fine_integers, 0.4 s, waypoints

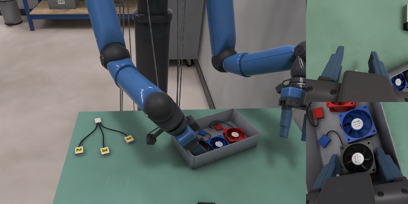R 501 150 30, -20 55 -81, 94 34 0, 71. L 550 397 127, 62 -16 -77, -8 -99 14, 50. Camera 1093 20 631, -80 -1 -60, -2 100 1
50133,15033,2973,-14876,-21217,-4747,7081,55043,39694,12698,28068,-428,9928,4970

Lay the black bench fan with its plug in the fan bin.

49265,15140,9963,-14847,-21269,-4955,7081,55045,39698,12700,28069,-428,9929,4970
